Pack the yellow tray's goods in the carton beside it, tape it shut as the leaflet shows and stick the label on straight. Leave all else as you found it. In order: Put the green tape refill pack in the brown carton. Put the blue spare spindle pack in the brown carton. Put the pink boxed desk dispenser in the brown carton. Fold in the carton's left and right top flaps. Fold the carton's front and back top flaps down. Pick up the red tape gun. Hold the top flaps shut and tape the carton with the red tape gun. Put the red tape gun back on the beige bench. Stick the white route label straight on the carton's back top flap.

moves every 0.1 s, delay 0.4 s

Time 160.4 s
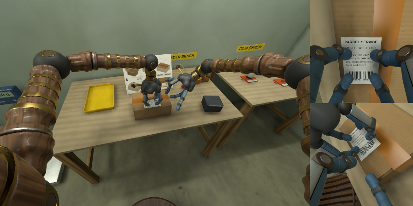C545 R525634408425564486563576512032t500474679i646500658m500526679r360500663e612546327 L493652407500600500417500555052t500535679i537500679m500464680r464500679e404559356 E509545

R529472492t500490500m500511500 Li499499500
R516484495t500485500m500516500
R504495498t500486500m500516500
hold
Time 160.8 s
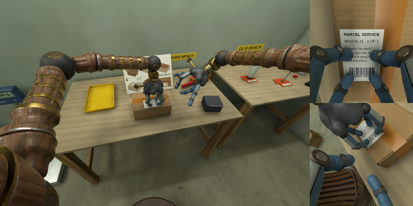C545 R540621404425565486563576512043t500468679i646500658m500531679r360500663e622540319 L495654408500600500417500555050t500535679i535500679m500465679r465500679e406560358 E509545

R498500500500500500500 Lr501500500
R499500499m500502500
hold
Li499499500
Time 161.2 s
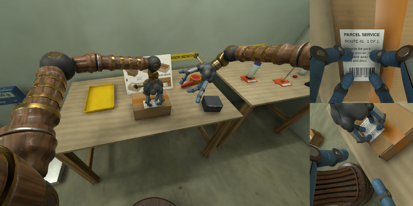C545 R544617403425564485563577512077t500452679i646500658m500548679r360500663e624538317 L495654408500600500417500555050t500535679i535500679m500465679r465500679e406560358 E509545

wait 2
R501500500 Lt500500499
Lm500501500
Lr500499500
R499499499
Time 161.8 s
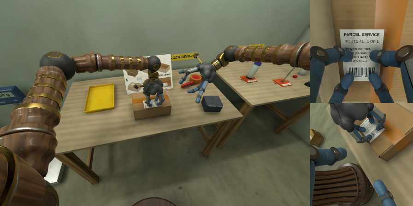C545 R544617403425564485563577512079t500451679i646500658m500550679r360500663e625538317 L495654408500600500417500555050t500535679i534500679m500465679r466500679e406560357 E509545

Lt500500501r499499500
L498498499
L498489499
L497476499i501500500
L495466497i501501500m500499500r500501500
L487464493t500503500i504501500m500496500r497501500e489482494
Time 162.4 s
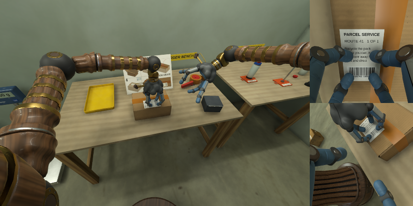C545 R544617403425564485563577512079t500451679i646500658m500550679r360500663e625538317 L495654408500600500417500555050t500535679i534500679m500465679r466500679e406560357 E509545

L477469490t500501500i500501500m500499500r500501500e480482490
L467475488t500505500i505500500m500495500r495500500e474484487
L460479485t500502500i502500500m500498500r498500500
L457480484t500505500i506500500m500494500r494500500
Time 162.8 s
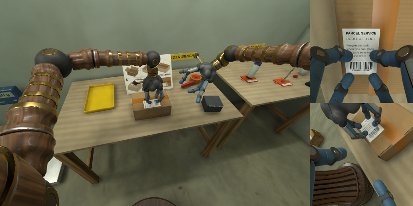C545 R544617403425564485563577512079t500451679i646500658m500550679r360500663e625538317 L493643407500600500417500555050t500535679i535500679m500465679r465500679e402553355 E509545

L457480483i503500500m500497500r497500500e466490479
L458480483t500505500i505500500m500495500r495500500e468487477
L458480483t500505500i504500500m500496500r496500500e469489476
L458480484t500505500i505500500m500495500r495500500e469491474
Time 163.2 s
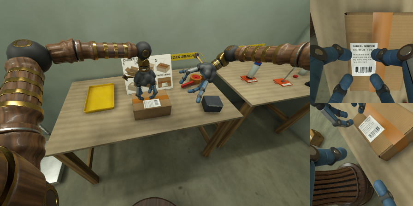C545 R544617403425564485563577512079t500451679i646500658m500550679r360500663e625538317 L478632401500600501417500555058t500539679i538500679m500462679r462500679e386546347 E509545

L457480484t500504500i504500500m500496500r496500500e471491473
L463483485t500504500i505500500m500495500r495500500e476493476
L473487489t500508500i509500500m500491500r491500500e484495483
L485492493
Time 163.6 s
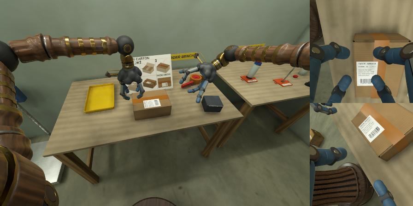C545 R544617403425564485563577512079t500451679i646500658m500550679r360500663e625538317 L462624395500600501417500555067t500544679i543500679m500457679r457500679e374541337 E509545

L495497497
L500499499
hold
hold
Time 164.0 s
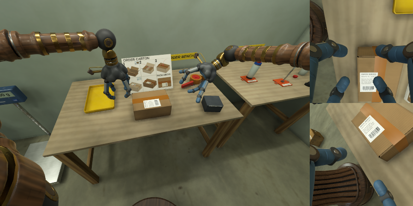C545 R545617403425564485563577512079t500451679i646500658m500550679r360500663e625538317 L445616389500600501417500555084t500552679i551500679m500449679r449500679e362537325 E509545

hold
hold
hold
hold
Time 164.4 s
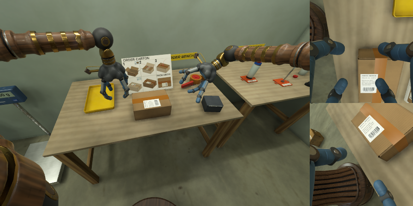C545 R544617403425564485563577512079t500451679i646500658m500550679r360500663e625538317 L444616389500600500417500555090t500555679i555500679m500445679r445500679e362537324 E509545

hold
hold
hold
hold
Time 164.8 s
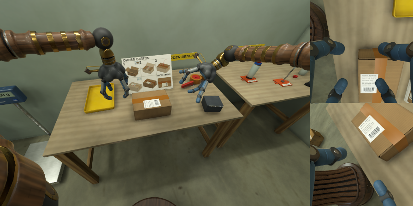C545 R545617403425564485563577512079t500451679i646500658m500550679r360500663e625538317 L444616389500600500417500555090t500555679i555500679m500445679r445500679e362537324 E509545

hold
hold
hold
hold
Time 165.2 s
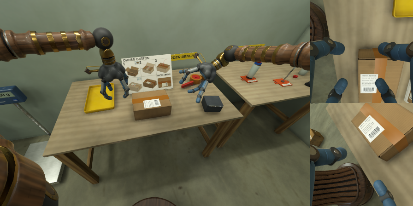C545 R544617403425564485563577512079t500451679i646500658m500550679r360500663e625538317 L444616389500600500417500555090t500555679i555500679m500445679r445500679e362537324 E509545

done
